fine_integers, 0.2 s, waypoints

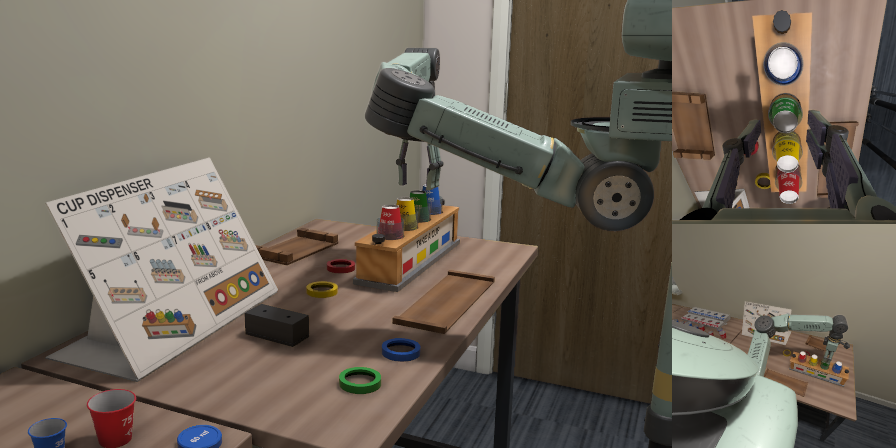R 646 -285 183, 1 0 -100, -100 9 -1, 59. Base. Camera 125 1189 507, 42 -87 -26, -90 -44 -1
64585,-28480,18260,-21128,23113,-57,5888,0,0,0

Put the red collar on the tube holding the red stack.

67026,-25837,20194,-21127,23109,-28,7766,10,2,0
